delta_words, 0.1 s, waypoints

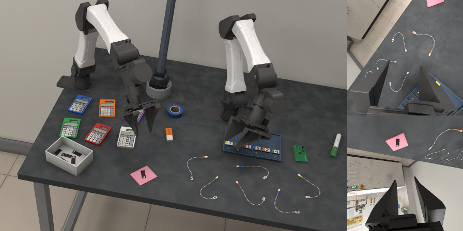R -3 1079 1139, 34 71 -61, 88 -1 48, 45. L 295 1125 1165, -33 81 -49, -33 39 86, 75. Camera 1245, 6 66 75, 100 -9 0

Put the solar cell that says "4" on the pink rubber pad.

R left 2 down 13 away 3 L right 0
